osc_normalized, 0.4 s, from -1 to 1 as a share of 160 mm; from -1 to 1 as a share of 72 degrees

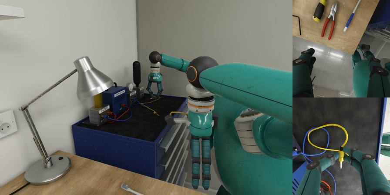R 404 -368 88, 1 3 -100, -92 40 0, 8, tips 0 -13 145, 12 12 146, -12 12 146. L 236 301 114, 0 0 -100, 0 -100 0, 126, tips 0 75 145, 12 -74 147, -12 -74 147. Base. Camera 309 719 418, 13 -95 -30, -99 -13 -2

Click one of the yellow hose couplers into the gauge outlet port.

[0.110, -0.239, -0.031, -0.001, -0.007, -0.511, 1.00, 0.000, 0.000, 0.000, 0.000, 0.000, 0.000, 0.000, 0.000, 0.000, 0.000, 0.000, 0.000, 0.000, 0.000, 0.000, -1.00, 0.000, 0.000, 0.000, 0.000, 0.000, 0.000, 0.000, 0.000, 0.000, 0.000, 0.000, 0.000]
